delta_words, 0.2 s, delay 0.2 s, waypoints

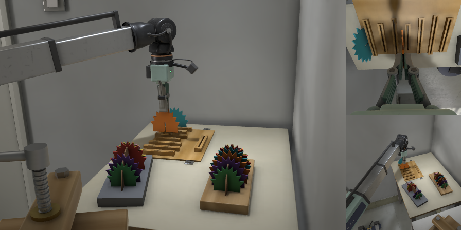R -36 291 1068, 0 100 0, -26 0 -97, 2. Base. Camera 401, -1 28 96, 100 3 0

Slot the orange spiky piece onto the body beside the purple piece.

R left 19 up 74 near 63 tipaway 0 close 2 B501500500
